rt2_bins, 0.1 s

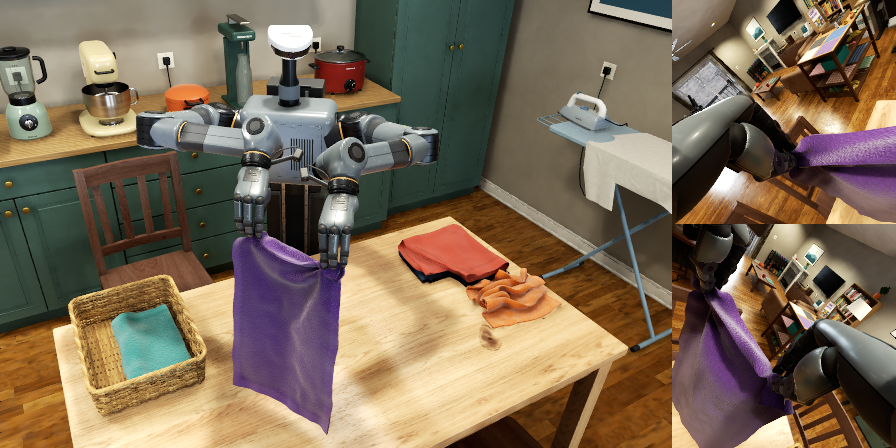R 664 12 1258, 24 -1 -97, 97 -3 24, 0, tips 17 36 124, 24 54 125, 6 51 125, -13 48 121. L 759 177 1257, 25 0 -97, -97 4 -25, 0, tips 16 -36 124, 24 -52 125, 6 -53 125, -13 -48 121. Base. Camera 1677 232 1915, -85 -4 -53, -7 100 3

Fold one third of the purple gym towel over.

0 128 120 128 128 128 125 255 128 128 128 128 128 128 128 128 128 128 128 128 130 119 128 128 127 125 255 128 128 128 128 128 128 128 128 128 128 128 128 128 128 131
